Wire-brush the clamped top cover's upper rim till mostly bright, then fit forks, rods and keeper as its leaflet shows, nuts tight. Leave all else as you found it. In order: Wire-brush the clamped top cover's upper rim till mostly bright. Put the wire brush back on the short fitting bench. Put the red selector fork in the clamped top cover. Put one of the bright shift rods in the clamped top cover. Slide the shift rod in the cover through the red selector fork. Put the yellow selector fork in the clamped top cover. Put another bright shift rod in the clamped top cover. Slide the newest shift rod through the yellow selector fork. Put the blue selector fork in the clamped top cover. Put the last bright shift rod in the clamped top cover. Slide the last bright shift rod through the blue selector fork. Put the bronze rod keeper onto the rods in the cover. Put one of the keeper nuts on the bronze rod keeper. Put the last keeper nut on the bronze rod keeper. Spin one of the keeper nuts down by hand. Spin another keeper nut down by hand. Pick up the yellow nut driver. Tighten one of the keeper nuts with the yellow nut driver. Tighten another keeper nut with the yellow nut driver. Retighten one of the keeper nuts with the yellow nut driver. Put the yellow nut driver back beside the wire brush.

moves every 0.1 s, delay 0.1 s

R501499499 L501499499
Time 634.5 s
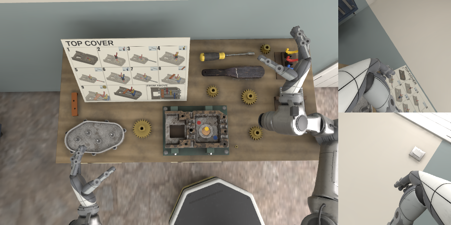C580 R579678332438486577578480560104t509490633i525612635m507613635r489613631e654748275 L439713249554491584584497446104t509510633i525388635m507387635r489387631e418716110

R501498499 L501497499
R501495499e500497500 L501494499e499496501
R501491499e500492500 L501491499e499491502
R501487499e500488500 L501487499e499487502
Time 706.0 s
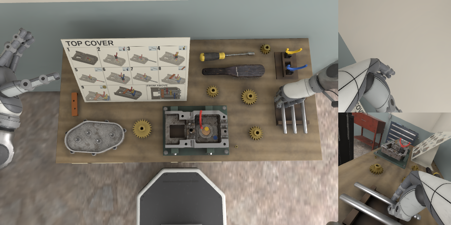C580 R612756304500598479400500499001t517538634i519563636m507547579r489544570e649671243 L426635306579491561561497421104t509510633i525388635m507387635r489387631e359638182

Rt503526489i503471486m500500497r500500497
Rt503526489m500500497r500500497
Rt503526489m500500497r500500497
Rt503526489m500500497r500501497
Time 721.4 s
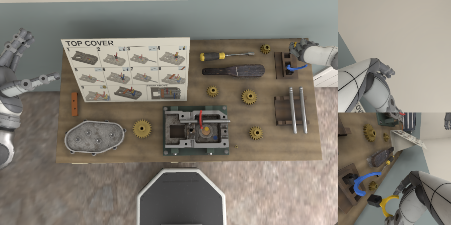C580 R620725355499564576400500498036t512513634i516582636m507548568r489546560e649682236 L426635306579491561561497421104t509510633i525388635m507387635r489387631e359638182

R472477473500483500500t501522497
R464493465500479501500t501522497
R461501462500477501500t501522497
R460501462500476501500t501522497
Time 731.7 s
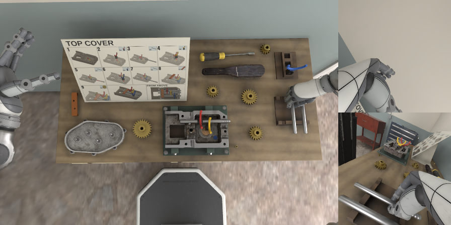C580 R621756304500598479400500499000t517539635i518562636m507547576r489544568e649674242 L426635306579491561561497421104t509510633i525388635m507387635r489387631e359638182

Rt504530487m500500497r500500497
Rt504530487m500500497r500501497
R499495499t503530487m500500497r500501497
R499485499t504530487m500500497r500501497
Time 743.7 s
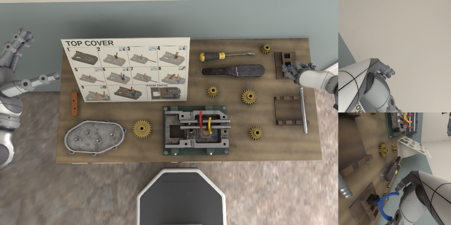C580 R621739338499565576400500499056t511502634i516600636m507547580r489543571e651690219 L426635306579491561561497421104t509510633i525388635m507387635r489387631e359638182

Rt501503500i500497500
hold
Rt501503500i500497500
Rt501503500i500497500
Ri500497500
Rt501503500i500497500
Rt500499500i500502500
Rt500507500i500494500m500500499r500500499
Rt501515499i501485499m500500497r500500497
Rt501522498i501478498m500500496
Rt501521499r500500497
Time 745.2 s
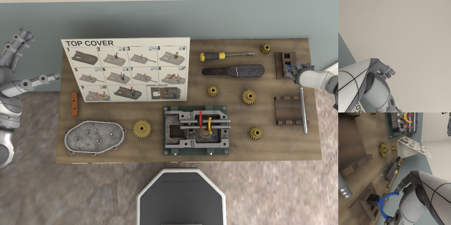C580 R621739338499565576400500499045t512509634i516592635m507547574r490543565e651690219 L426635306579491561561497421104t509510633i525388635m507387635r489387631e359638182

R500497499t501523498m500500497r500501497
R500489499t501523498m500500497
R500477499t501523498m500501497r500501498
R501463499t501523498
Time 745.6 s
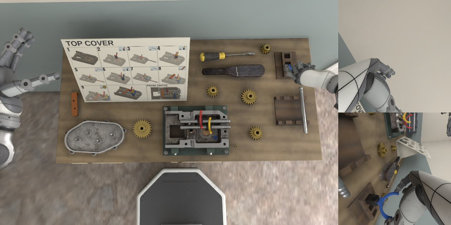C580 R621736338499565576400500499044t512509634i517593636m507547570r489544562e652689219 L426635306579491561561497421104t509510633i525388635m507387635r489387631e359638182

R499452498501499500500t501523498m500501498r499501499
R493451492501495500500t501523498r499502499
R484457485500490500500t501523498
R474474475500483500500t501523498e504493498
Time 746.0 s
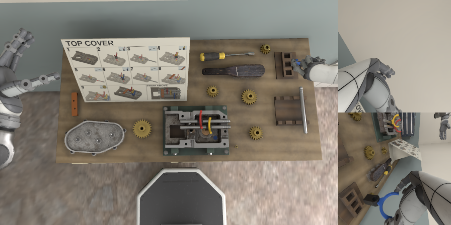C580 R619718336496564577400500495045t512509634i517593636m507548567r489546560e658679218 L426635306579491561561497421104t509510633i525388635m507387635r489387631e359638182

R465491467500477501500t501523498e499504498
R461501463500474501500t501523498
R460502463500474501500t501523498
R460502463500474501500t501523498
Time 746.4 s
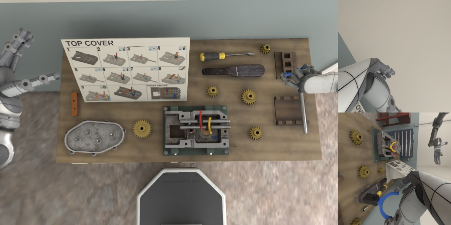C580 R606714325476564573405500469045t512509634i517593636m507548567r488547560e659677216 L426635306579491561561497421104t509510633i525388635m507387635r489387631e359638182

R459502463499474500500t501523498
R459502463499474500500t501523498
R459502464499474501500t501523498
R458502464500473501500t501523498
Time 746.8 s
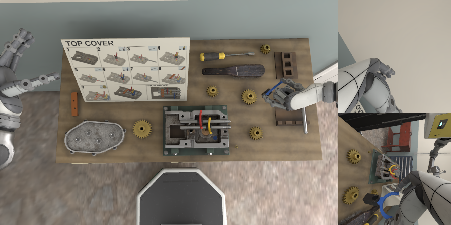C580 R586716307450565557425500434045t512509634i517593636m507548567r488547560e658679218 L426635306579491561561497421104t509510633i525388635m507387635r489387631e359638182

R458502464500473500500t501523498
R458502464499474500500t501523498
R458502464499474501500t501523498
R458502464499474501500t501523498
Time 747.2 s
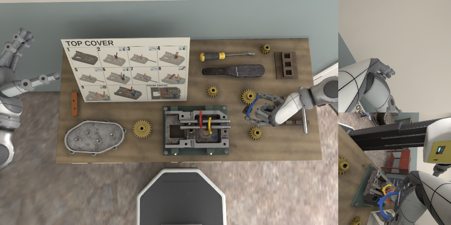C580 R568717292432565535454500411045t512509634i517593636m507548567r488547560e654681225 L426635306579491561561497421104t509510633i525388635m507387635r489387631e359638182

R458502465500474500500t501523498
R458502465500474500500t501523498
R461504468500476500500t501523498
R472511476499482500500t501523498
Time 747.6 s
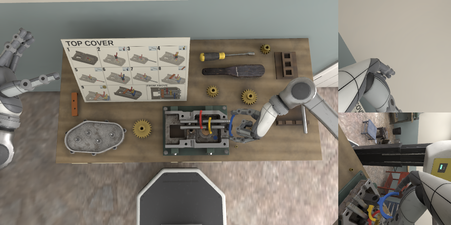C580 R551718277424564509488500401045t512509634i517593636m507548567r488547560e646686235 L426635306579491561561497421104t509510633i525388635m507387635r489387631e359638182

R485517486499490500500t501523498
R495513494t501523498
Rt501523498
R501499499t501523498
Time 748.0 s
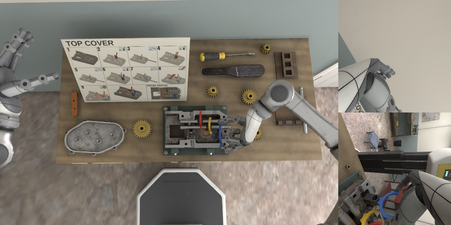C580 R544723272424565499501500400045t512509634i517593636m507548567r488547560e640690240 L426635306579491561561497421104t509510633i525388635m507387635r489387631e359638182

Rt501523498
R500500499t501523498
R500507499500500499500t501523498
R500515499500501497500t501523498
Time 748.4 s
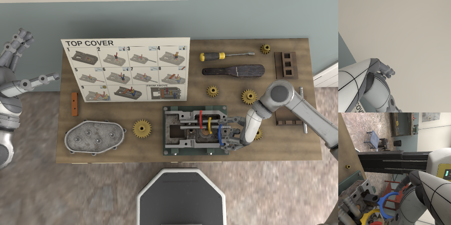C580 R544724272424565499501500400045t512509634i517593636m507548567r488547560e640690240 L426635306579491561561497421104t509510633i525388635m507387635r489387631e359638182

R501518499t501523498
R501518498t501523498
R501513498t501523498
R501508499t501523498
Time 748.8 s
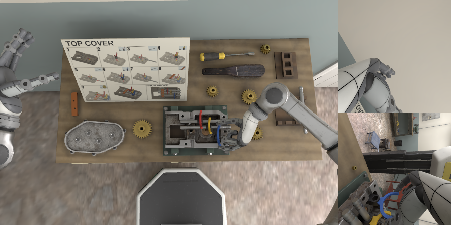C580 R544732271425566499500499400045t512509634i517593636m507548567r488547560e639693239 L426635306579491561561497421104t509510633i525388635m507387635r489387631e359638182

Rt501523498
Rt501523498
R501499499t501523498
Rt501523498
R501500499t501517499i501483499
Rt500506500i500494500
Rt500499500i500501500
hold
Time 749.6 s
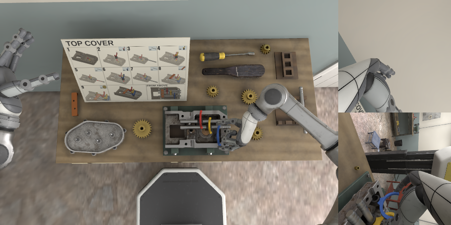C580 R544733271425567500500499400047t512508634i517594635m507548567r488547560e638693239 L426635306579491561561497421104t509510633i525388635m507387635r489387631e359638182

Ri500501500
Rt500499500
Rt499498500i500503500
Rt499494500i500506500m500499504r500499503
Rm500499506r501497507
Rm500500507r501497507
R501498499t500499500m500500507r500498507
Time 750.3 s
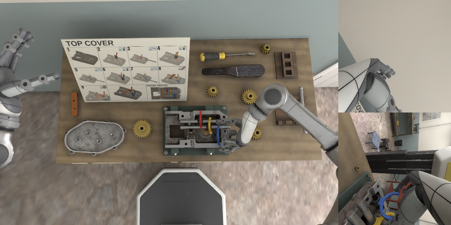C580 R544733271425567500500500400054t511503634i517599636m507548570r489546562e638693239 L426635306579491561561497421104t509510633i525388635m507387635r489387631e359638182

R501493499m500500506
R502487499m500499505r500500503
R503485499
R503487499e501499501
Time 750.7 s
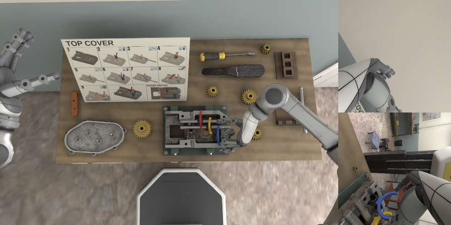C580 R545731271425567500500500400056t511501634i517601635m507547579r489543570e639692239 L426635306579491561561497421104t509510633i525388635m507387635r489387631e359638182

R502492499
hold
hold
hold
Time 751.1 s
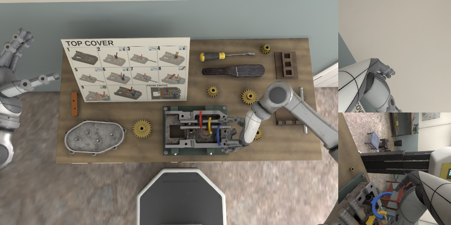C580 R545727272425567500500500400056t510501634i517601635m507547580r489544571e640692239 L426635306579491561561497421104t509510633i525388635m507387635r489387631e359638182

R511495503497505497500t500501500i500498500
R523489507493511494500t501504500i500495500
R535486511491516491500t501508500i499492500
R540487513489519489500t502510500i500490500
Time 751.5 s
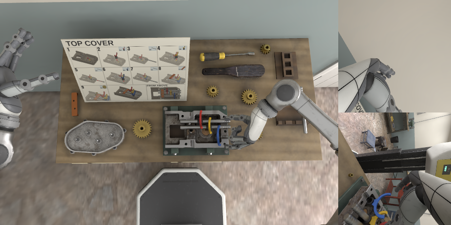C580 R551725274430571503490493401052t511504634i517597635m507547580r489544571e642689238 L426635306579491561561497421104t509510633i525388635m507387635r489387631e359638182

R543490515488520488500t502511500i500489500
R543493515488520488500t502510500i500489500
R543497515489520488500t502510500i500489500
R543499515489521488500t501509500i500489500
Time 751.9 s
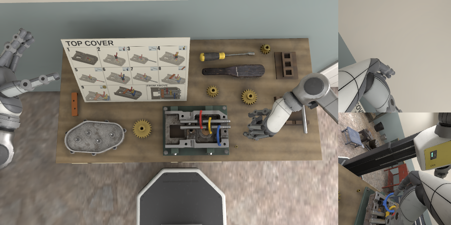C580 R567722280443581507464483409034t513515634i516585635m507547580r489544571e651680233 L426635306579491561561497421104t509510633i525388635m507387635r489387631e359638182

R543501516488521487500t501507500i500489500
R542503516488520488500t501507500i500495500
R542505516489520488500t501508500i500495500
R542507516489520487500t500503499i501493498m499500499
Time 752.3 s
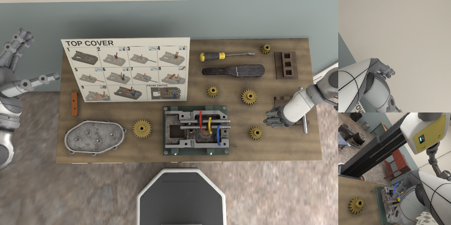C580 R588723288462592506432477430017t515526634i516573636m507547580r489544571e656672230 L426635306579491561561497421104t509510633i525388635m507387635r489387631e359638182

R542508516488520487500t500499500i500498500m499500500
R542510517488521487500t500501500
R542513517489521487500t500502500i500499500
R542516517489520487500t501512498i501489497m500501498r500500498
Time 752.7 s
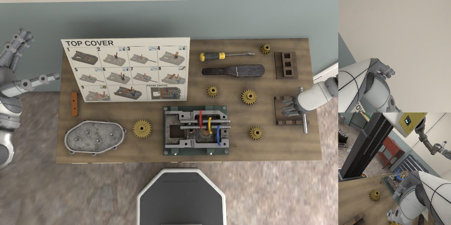C580 R604727294478598499413480454014t515528634i517570635m506546580r489544571e658667230 L426635306579491561561497421104t509510633i525388635m507387635r489387631e359638182

R542519517489520487500t500501500i499500500m500501500r500500501
R541523517489519487500t500503500i500499500r500500501
R536527515491517489500t499496501i499507501
R530529512493514490500
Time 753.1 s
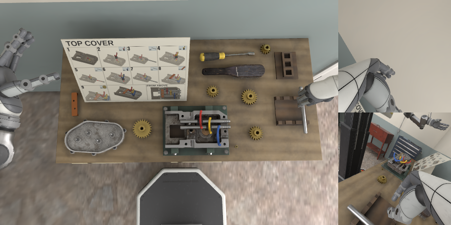C580 R625736301495599484401493487007t516533634i517566635m506547580r489544571e656667235 L426635306579491561561497421104t509510633i525388635m507387635r489387631e359638182

R518527507496509493500
R508523503498504496500
R501514500
hold
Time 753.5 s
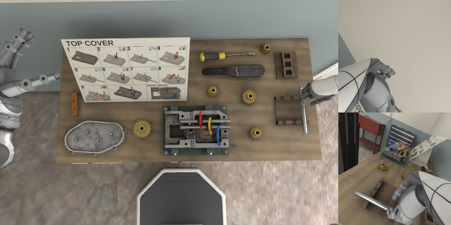C580 R632747304500598478400499499011t515531634i517570635m506548580r489544572e651671240 L426635306579491561561497421104t509510633i525388635m507387635r489387631e359638182

hold
R500499498
hold
hold
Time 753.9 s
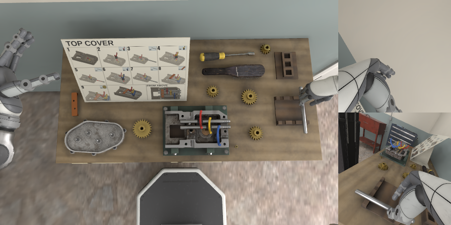C580 R632747304500598479400500499011t515531634i517570635m506548580r489544572e651672240 L426635306579491561561497421104t509510633i525388635m507387635r489387631e359638182

R499509500
R499518500
R499520499
R500516499
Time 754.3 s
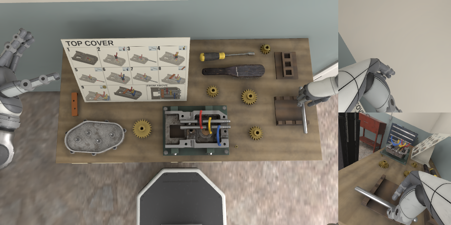C580 R632752304500598479400500499011t515531634i517570635m506548580r489544572e649674241 L426635306579491561561497421104t509510633i525388635m507387635r489387631e359638182

R500509499
hold
R500499499
hold
Rt500502500
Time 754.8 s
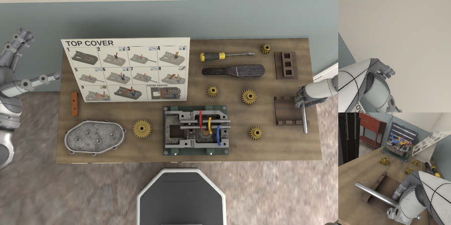C580 R632756304500598479400500498011t515531634i517570635m506548580r489544572e648677242 L426635306579491561561497421104t509510633i525388635m507387635r489387631e359638182

Rt501505500i500497500
hold
Rt501504500
Rt500503500i500497500
Rt500503500
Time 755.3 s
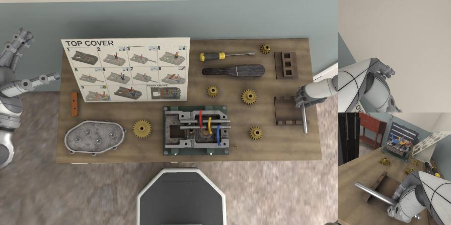C580 R632756304500598479400500498005t516536634i517567635m506547580r489544572e648677242 L426635306579491561561497421104t509510633i525388635m507387635r489387631e359638182

Rt500503500i500497500
Rt500504500i500497500
Rt500503499i500497499
Rt501513495i502487495m500500498r500500497
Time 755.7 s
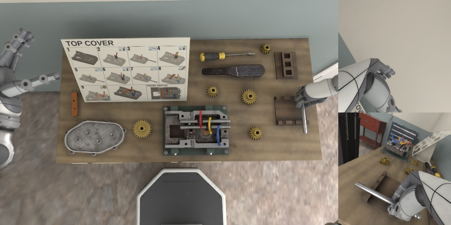C580 R632756304500598479400500498002t516538634i517565635m506547580r489544572e648677242 L426635306579491561561497421104t509510633i525388635m507387635r489387631e359638182

Rt502523490i504478490m500500496
Rt503526489i505475489r500500497
Rt502525489m500500497r500500497
Rt502525490m500500497r500500497
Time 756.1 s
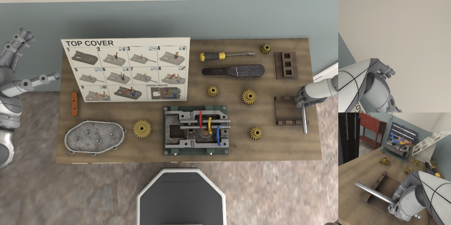C580 R632756304500598479400500498000t517540633i517563634m507548577r489544569e648677242 L426635306579491561561497421104t509510633i525388635m507387635r489387631e359638182

Rt502525490m500500497r500500497
Rt502525489m500500497r500501497
Rt502525489m500500497r500501497
Rt502524489m500500497r500501497
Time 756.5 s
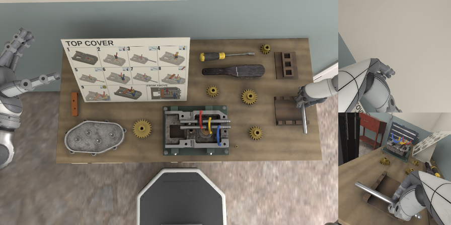C580 R632756304500598479400500498000t517540633i517564634m507548573r489544565e648677242 L426635306579491561561497421104t509510633i525388635m507387635r489387631e359638182

Rt502524489m500500497r500501497
R499498499t502524489m500500497
Rt502524490m500500497r500501499
Rt502524490r500501499
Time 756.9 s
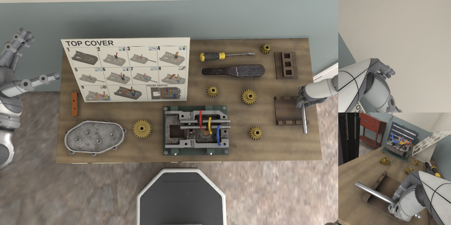C580 R632756304500598479400500498000t517541633i517564634m507548570r489545561e648677242 L426635306579491561561497421104t509510633i525388635m507387635r489387631e359638182

Rt502524490
Rt502524490
Rt502524490
R500492499t502524490
R500481499t502524490
R496474496502504502500t502524490
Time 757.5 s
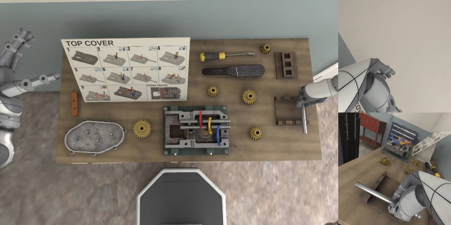C580 R632755304500598479400500498000t517540633i517564634m507548568r489546560e648676241 L426635306579491561561497421104t509510633i525388635m507387635r489387631e359638182

R488473491504510505500t502524490
R481478485505516508500t502524490
R476486481507520510500t502524490
R474493479508523511500t502524490
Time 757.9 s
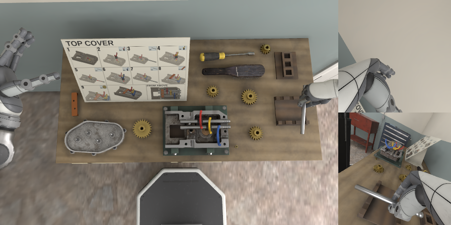C580 R627745302493598484401495511000t517540633i517563634m507548568r489546560e656671231 L426635306579491561561497421104t509510633i525388635m507387635r489387631e359638182

R472494479508524512500t502524490
R471494479508524513500t502524490
R471495478509523512500t502524490e506513443
R472496478509523512500t502524490
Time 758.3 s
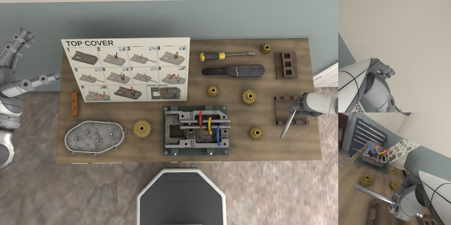C580 R616743295478597498409480537000t517540633i517563634m507548568r489546560e663671209 L426635306579491561561498421104t509510633i525388635m507387635r489387631e359638182

R471496478509524512500t502524490
R471496478508524512500t502524490
R471496478508524512500t502524490
R470496478509524512500t502525489
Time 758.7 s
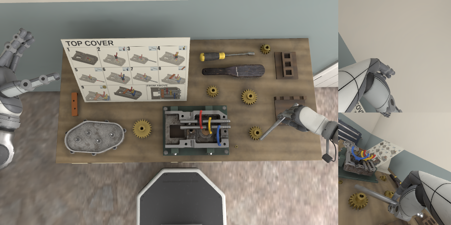C580 R604741288466592519430461560000t517540633i517563634m507548568r489546560e663679185 L426635306579491561561497421104t509510633i525388635m507387635r489387631e359638182

R470496478509524512500t502525489
R470496478509524512500t502524490
R470496478509523511500t502524490
R469497478509523511500t502525490
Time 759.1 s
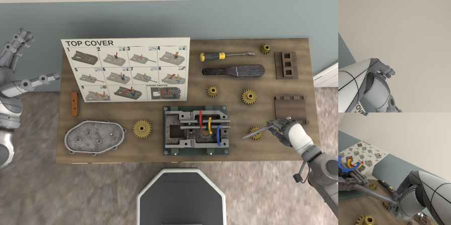C580 R590739279461581545465442574000t517540633i517563634m507548568r489546560e648696161 L426635306579491561561497421104t509510633i525388635m507387635r489387631e359638182

R469497479509523511500t502525489
R474502483507520509500t502525489
R483511489504514506500t502525489
R492514494502507504500t502525489
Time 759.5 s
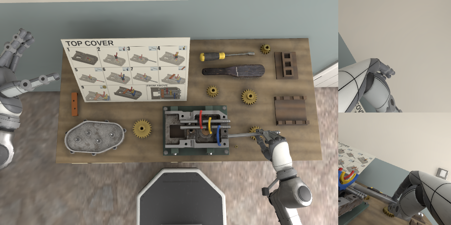C580 R578738272468569565498431573000t517540633i517563634m507548568r489546560e609716138 L426635306579491561561497421104t509510633i525388635m507387635r489387631e359638182

R498509497t502525489
Rt502525489
Rt502525489
R501499499t502525489
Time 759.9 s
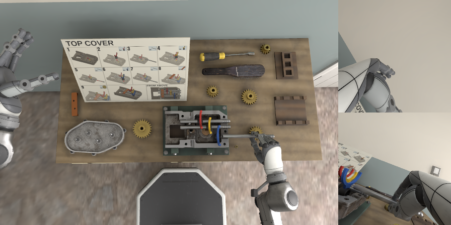C580 R576742271471567568505430571000t517540633i517563634m507548568r489546560e593719135 L426635306579491561561497421104t509510633i525388635m507387635r489387631e359637183

Rt502525489
Rt502525489
R502500500t502525489
Rt501525489
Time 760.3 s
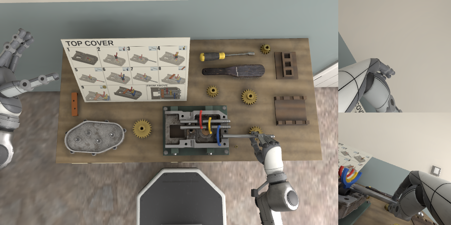C580 R576742271470567568505430571000t517540633i517563634m507548568r489546560e594719135 L426635306579491561561497421104t509510633i525388635m507387635r489387631e359638182

Rt501525489
Rt501525489
Rt501525489
R501500498t501525489
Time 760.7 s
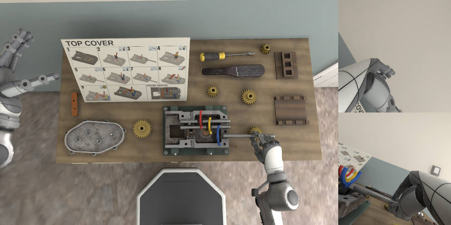C580 R576742271470567568505430571000t517540633i517563634m507548568r489546560e594719135 L426635306579491561561497421104t509510633i525388635m507387635r489387631e359638182

R500504498501500500500t501525489
R499509499501499499500t501525489
R498510499t501525489
R498509499500499499500t501525489
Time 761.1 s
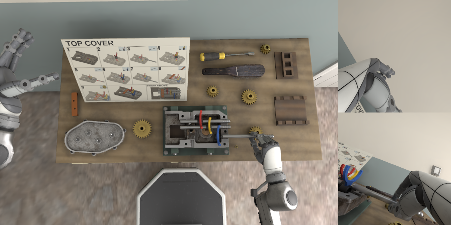C580 R576744271470567568504429571000t517540633i517563634m507548568r489546560e591720135 L426635306579491561561497421104t509510633i525388635m507387635r489387631e359638182

R499505499t501525489
Rt501525489
Rt501525489
Rt501525489
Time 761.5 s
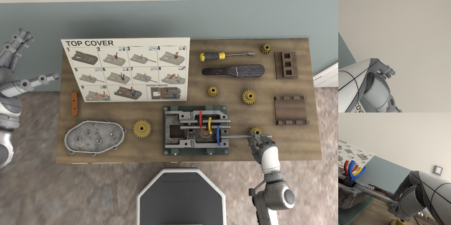C580 R575747271471567568503429571000t517540633i517563634m507548568r489546560e589721135 L426635306579491561561497421104t509510633i525388635m507387635r489387631e359638183

Rt501525489
R498499498t502525489
R496499498t502525489
R493499499t502525489
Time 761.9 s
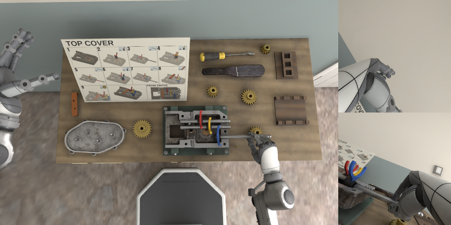C580 R574747271471567568503429571000t517540633i517563634m507548568r489546560e589721135 L426635306579491561561497421104t509510633i525388635m507387635r489387631e359638182

R491499499t501525489
R488499499t501525489
R485499499t502525489
R482499499t502525489
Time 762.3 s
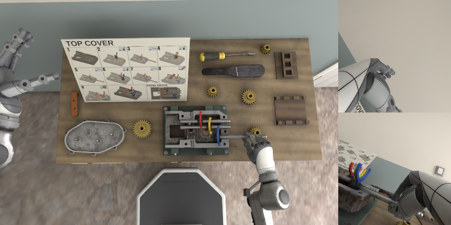C580 R570747271471567568503429571000t517540633i517563634m507548568r489546560e586721135 L426635306579491561561497421104t509510633i525388635m507387635r489387631e359638183

R482499498t502525489
R482499498t502525489
R483499499t502525489
R484499499t502524489
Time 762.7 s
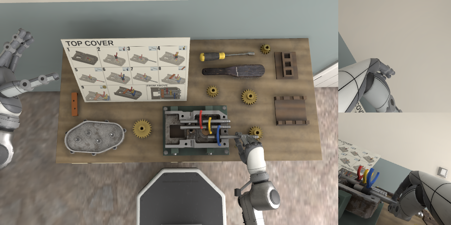C580 R562747271471567568503429571000t517540633i517563634m507548568r489546560e580721135 L426635306579491561561497421104t509510633i525388635m507387635r489387631e359638183

R487499498t502525489
R492499498t502524490
Rt502524490
Rt502524490
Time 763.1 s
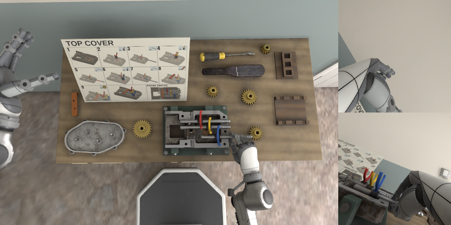C580 R557747271471567568503429571000t517540633i517563634m507548568r489546560e576722135 L426635306579491561561497421104t509510633i525388635m507387635r489387631e359637183

Rt502524490
Rt501519493i503482493
Rt500506498i501494498
Rt500499500i500501500
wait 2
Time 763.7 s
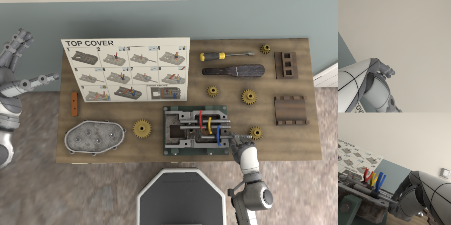C580 R557747271471567568503429571002t517538634i517565635m507548568r489546560e576722135 L426635306579491561561497421104t509510633i525388635m507387635r489387631e359637183

Rt500500499i500500499
Rt500498500i500502500
Rt500497500i500503500
R503499500501500499500
